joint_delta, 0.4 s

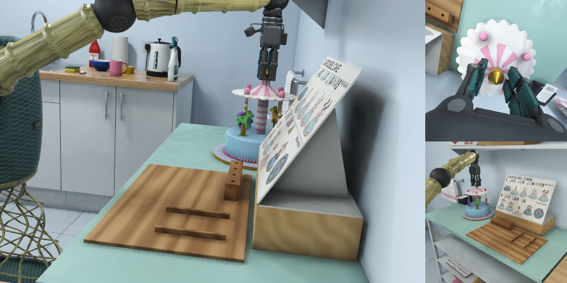R joints 124 0 45 37 -36 -96 -159, 953 -14 1117, 0 0 -100, -7 100 0, 44. Torso joints 450. Base. Camera 851 -1409 1244, -4 97 -25, 100 6 8

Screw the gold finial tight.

R505504501511498508490460 B500500500
